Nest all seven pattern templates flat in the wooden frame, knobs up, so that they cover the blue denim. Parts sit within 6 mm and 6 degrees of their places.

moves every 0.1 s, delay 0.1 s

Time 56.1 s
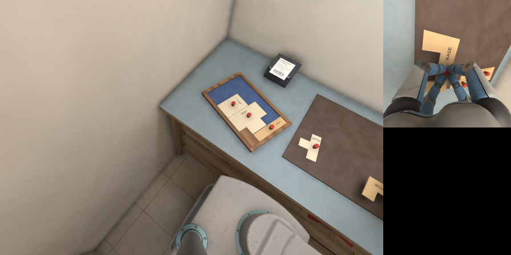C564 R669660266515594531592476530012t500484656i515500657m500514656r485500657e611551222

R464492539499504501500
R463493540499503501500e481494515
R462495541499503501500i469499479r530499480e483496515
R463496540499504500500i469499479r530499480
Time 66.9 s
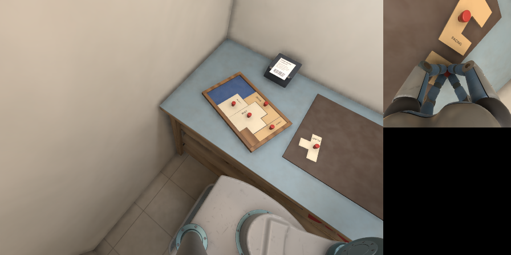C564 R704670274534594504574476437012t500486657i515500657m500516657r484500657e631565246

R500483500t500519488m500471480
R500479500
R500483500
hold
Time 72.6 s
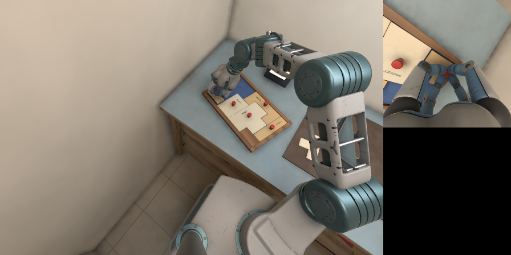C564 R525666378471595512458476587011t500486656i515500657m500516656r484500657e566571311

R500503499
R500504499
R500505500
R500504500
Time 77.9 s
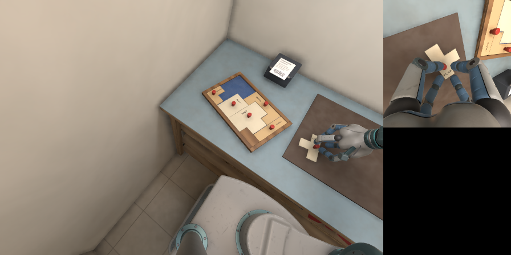C564 R623662312481594528522476595030t500476657i525500657m500524658r475500657e609553248

R500510501
R500519501
R500520500
R500515500
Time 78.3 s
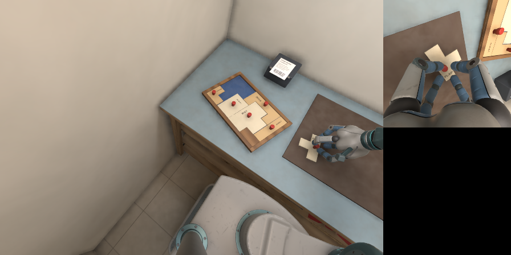C564 R623667312481594528522476595030t500476657i525500657m500524658r475500657e611555251

R500509499
hold
R500500500
hold
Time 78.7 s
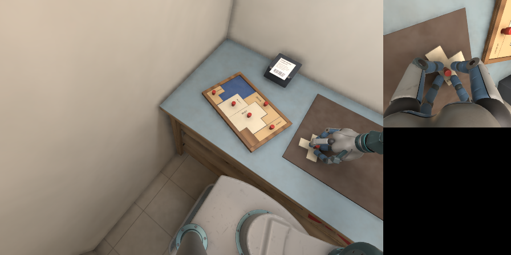C564 R623671312481594529522476594030t500476657i525500657m500524658r475500657e612556252

hold
Rt500504500i496500500m500494499r504500500
hold
Rt500505500i496500500m500495500r504500500
Rt500505500i496500500m500496500r504500500
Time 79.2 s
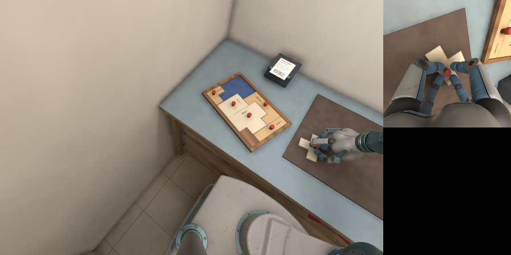C564 R623670312481594529522476594022t500479657i522500657m500520657r478500657e612556252

Rt500505500i496500500m500496500r504500500
Rt500505500i496500500m500495500r504500500
Rt500499500i495500500m500500499r505500500
Rt500499500i501500500m500501500r505500500
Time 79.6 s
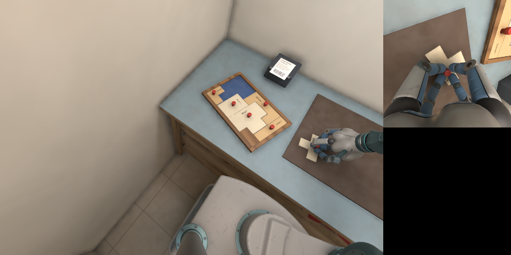C564 R623670312481594529522476594016t500483658i519500658m500517658r482500657e612556252

Rr502500500
Rt500510496i487500494m500486494r511500494
Rt500516492i476500488m500476488r520500488
Ri478500489m500479489r518500489
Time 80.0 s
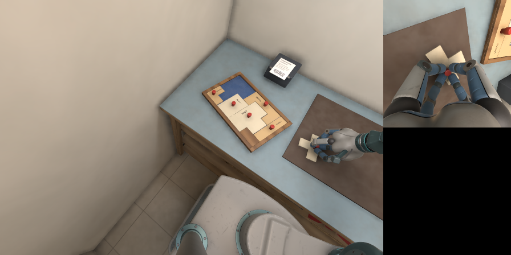C564 R623670312481594529522476594013t500484657i518500658m500516657r485500657e612556252

R500496500t500515492i476500486m500477486r521500487
R500489500
R500483500
R500480500m500477487r520500488
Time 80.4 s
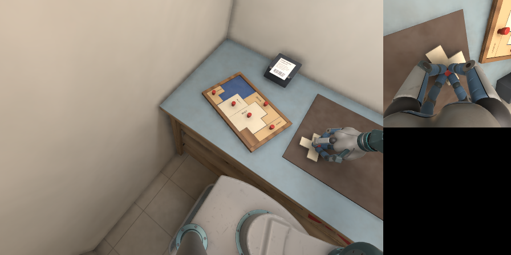C564 R623667312481594529522476594012t500485657i517500658m500516657r486500656e611555251

R500484500
R500492500
hold
hold
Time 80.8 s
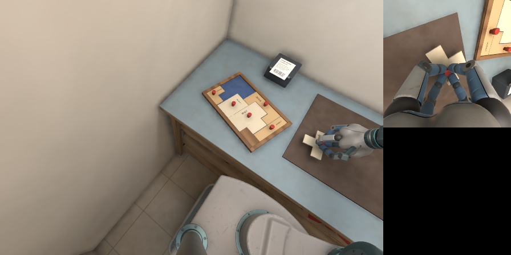C564 R623662312481594529522476594012t500485657i517500657m500516657r486500656e609553248

R489493509500501500500
R478487519500504500500
R467486528500506500500
R462489533499507500500t500516491i473500484m500474484r522500486
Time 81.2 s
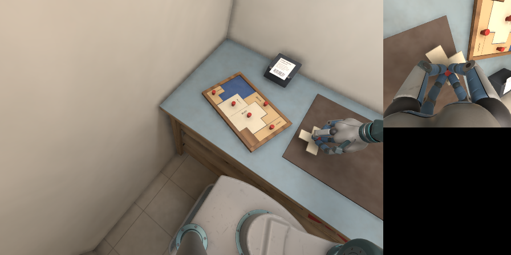C564 R618658317482594529525476594012t500485657i517500657m500516657r486500656e606551249

R459491536499507500500t500518489i470500481m500471481r525500483
R457493537500507500500t500520488i468500478m500468479r528500481e482500518
R457494536500507500500e482501518
R458495536500508500500
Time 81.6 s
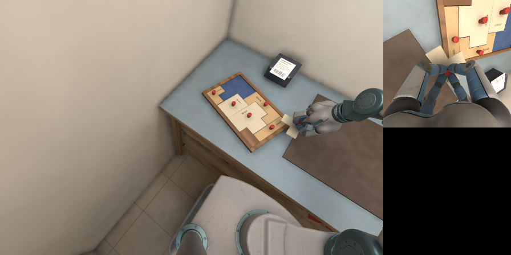C564 R600655332485594530535477591011t500485656i517500657m500515657r486500656e599549256

R458496538500508500500
R457498537500507500500
R457498536500507500500
R457499537500508500500
